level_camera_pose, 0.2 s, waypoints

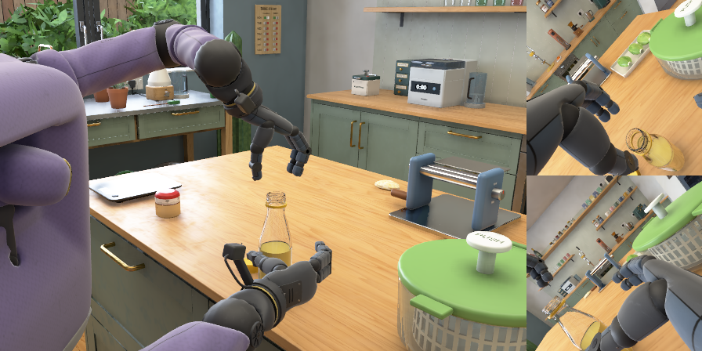R 39 347 743, -13 5 99, 99 0 14, 83, tips 17 -12 104, 26 92 106, 7 92 106. L 24 246 858, -1 100 0, -88 -1 -48, 56, tips 17 -4 106, 26 -76 106, 7 -76 106. Camera 480, 0 29 96, 100 -1 0
R510587436487505599599500514083t500500500i500500500m500500500 L506561465499600500412499452056t500500500i500500500m500500500

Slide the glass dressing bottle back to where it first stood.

R510587436487505599599501513083i500501500m500501499 L506567464500600499413500451056
